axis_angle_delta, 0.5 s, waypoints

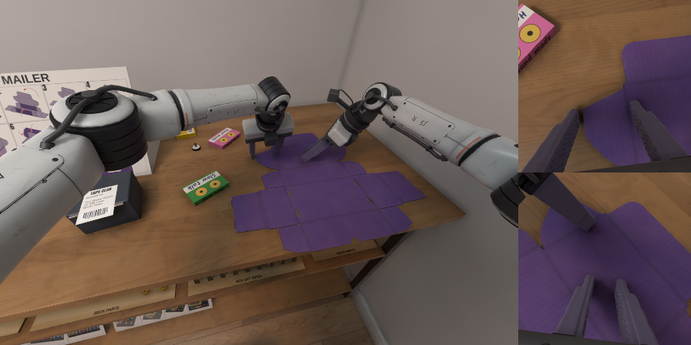R 685 -99 19, 26 47 -84, 89 -46 1, 30. L 681 44 18, 42 8 -90, 31 -95 6, 71. Base. Head 6 43. Camera 149 9 421, 73 7 -68, 10 -99 0

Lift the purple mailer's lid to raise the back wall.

right position: 0.0 0.0 -1.2; rotation: -0.72 0.70 0.04 0.7; gripper: 3.0
left position: 0.5 -1.2 -0.1; rotation: -0.93 -0.10 -0.36 0.8; gripper: 7.0
base: 0.0 0.0 0.0
